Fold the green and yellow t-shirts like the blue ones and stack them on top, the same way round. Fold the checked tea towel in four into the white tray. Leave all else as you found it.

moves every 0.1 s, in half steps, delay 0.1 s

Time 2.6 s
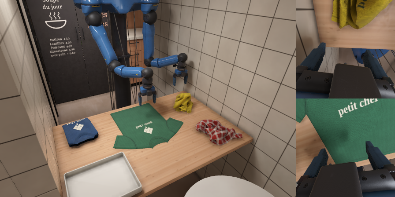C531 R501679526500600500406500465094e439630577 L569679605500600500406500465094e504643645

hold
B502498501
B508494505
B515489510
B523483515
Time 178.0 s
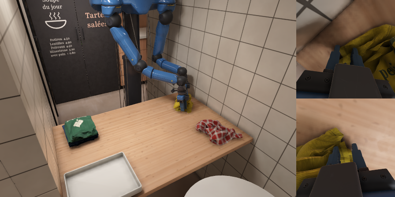C531 R571704544517598489445500417031e488628577 L584705595522597491464500407029e521640662

R500502500 L499508501
hold
hold
hold
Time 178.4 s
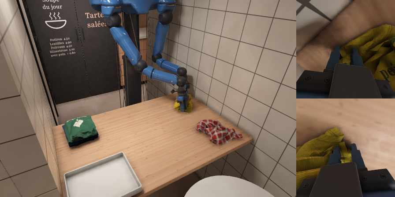C531 R571704544517598489445500417028e488628577 L584706595523597491464500407028e521640662

hold
hold
R501500499500500500503
R503502500
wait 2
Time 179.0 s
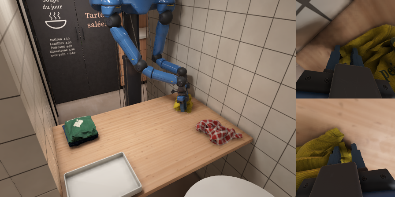C531 R571704544517598489445500417031e488628577 L584706595523597491464500407028e521640662

R501500499500500500497
hold
hold
hold
hold
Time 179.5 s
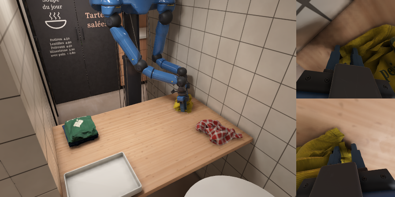C531 R571704544517598489445500417028e488628577 L584706595523597491464500407028e521640662

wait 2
R501500499500500500503
R501502499
R500504500
R500506500500500500497
R500508500
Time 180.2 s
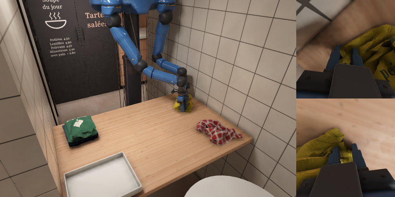C531 R571705544517598488445500417031e488627577 L584706595523597491464500407028e521640662

R501506499
hold
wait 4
R500502500500500500503
hold
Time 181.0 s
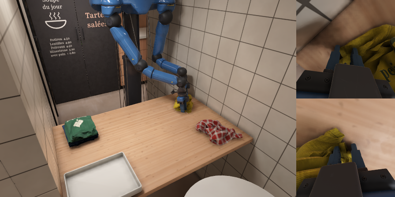C531 R571706544518598489445500417028e488627576 L584706595523597491464500407028e521640662

R500502500500500500493 L499506501503500500493
hold
R501502499500500500493 L500508500500500500500
R501502499500498500493
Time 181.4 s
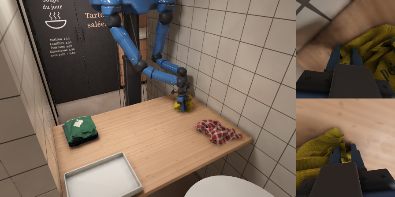C531 R571706544518598489445500417021e488627576 L584706595523597490464499407022e521640662

R500500500500500500493 L500506503503500500493
R500500500499500501493 L500508503503500500500
R501502499499500501493 L501508504503500500494
R501500499500500500494
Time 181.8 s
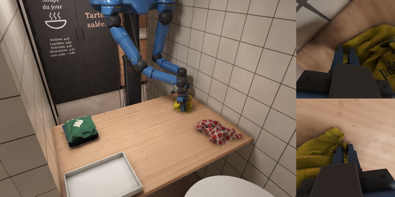C531 R571706544517598488445500416014e488627577 L584705594523597491464500407009e521640662

L499508504501500501497
R500502500500500500497
L500508506501500499497
R501500501500500500497
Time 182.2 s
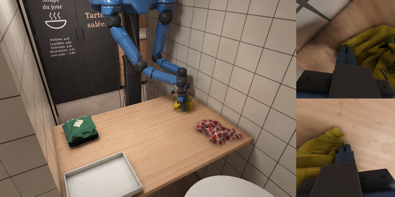C531 R571706544518598489445500416003e488628576 L584705595523597490464499407002e521640662

hold
L500508503
R501502499
hold
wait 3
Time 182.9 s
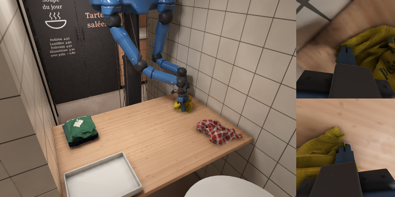C531 R571706544518598489445500416003e488627576 L584705595523597491464500407002e521640662

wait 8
R499494499 L500500503
R497486497 L499492501
R496476493 L497478500
R490464490499500499500 L497464497
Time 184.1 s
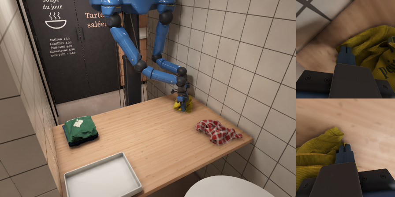C531 R571703543518598489445500416003e487629577 L584703595523597491464500407002e521640663

R486456488 L494454494
R485452487499500499500 L493450493
R485450487499500499500 L494448494
R483452486499500499500 L496448493
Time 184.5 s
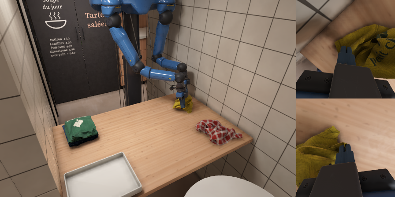C531 R567692540519597487445500416003e482631577 L582692594523597491464500407002e522640663

R481452483497502497500 L496450490
R476452481497502497500 L493452487500502500500
R471450478496504496500 L492450483497504497500
R464450474494508494500 L491446476494506497500
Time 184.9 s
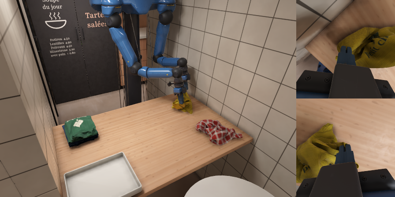C531 R562681536522596485444500417003e477634577 L581681591524597490462500407002e524641662

R458448471494510494500 L489444469493508496500
R453444468494512494500 L489444466493508493500
R451444467495514491500 L489444463492510491500
R450444465495514491500 L489444460490512493500
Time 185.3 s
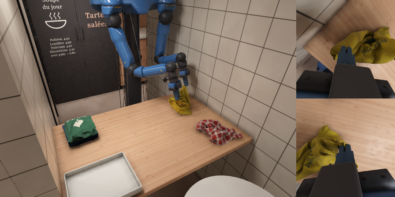C531 R552669529526594478436500423003e469637578 L579669583528595483456496410002e528642659

R448444466493514493500 L491444459490512493500
R450442468492514491500 L491444459492512491500
R451444472492514491500 L491444459492512491500
R452444474493514493500 L490442457492512491500
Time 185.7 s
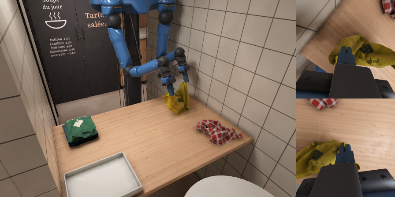C531 R541656522530591470429500430003e464639579 L577656574531591474448493415002e532643653

R451442472492512494500 L491440453490516490500
R448438469490512493500 L491436447492520489500
R445434469489514491500 L493434443492522489500
R444432468487514490500 L491432439490524487500
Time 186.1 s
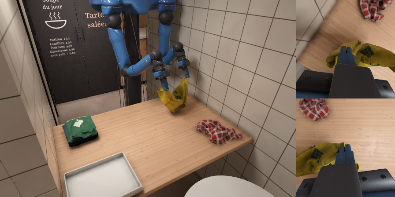C531 R529642516532586461422500437003e460640578 L575642563534586463436493424002e536643642

R444432468486514491500 L491432439489526486500
R447434471487514493500 L493434440492528486500
R450438474487514493500 L494436442492526486500
R454442472487512493500 L494442445492524486500
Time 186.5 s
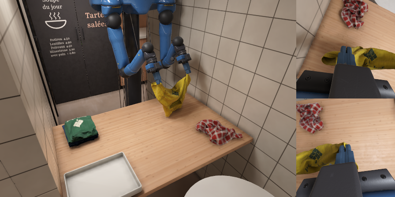C531 R517628509533580450416500446003e459640576 L573628549535580450421496439002e540642628

R461450477489510494500 L495450452492522489500
R466458482492510494500 L497458459495518491500
R476470487494508497500 L498470472496514493500
R486482491496504499500 L498480483496508496500
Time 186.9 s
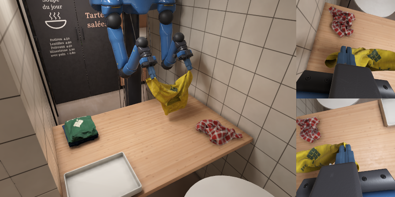C531 R509619505532575442413500451003e459639574 L572618540533575442413500451002e542639619

R494490497 L499490493499504499500
hold
hold
hold
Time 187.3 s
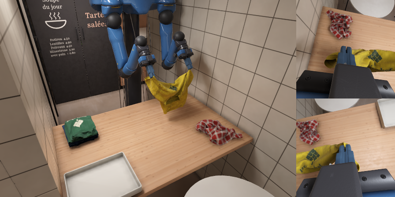C531 R509617504532574441412500452003e459639573 L572617539532574441412500452002e542639618

hold
hold
hold
hold
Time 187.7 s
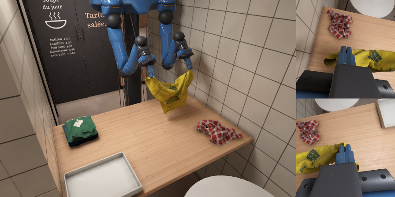C531 R509618504532574441412500452003e459639573 L572617539532574441412500452002e542639618

hold
hold
hold
hold
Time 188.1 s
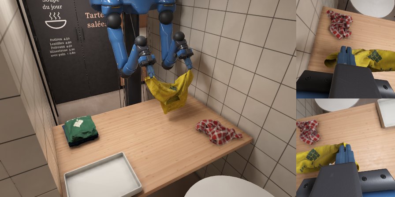C531 R509618504532574441412500452003e459639573 L572617539532574441412500452002e542639618

hold
hold
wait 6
B500499500
B501491501
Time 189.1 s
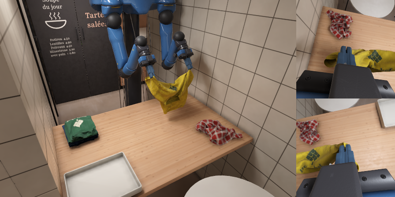C531 R509618504532574441412500452003e459639573 L572617539532574441412500452002e542639618

B503477501
B504463502
R486502491 B505454502
B505450502
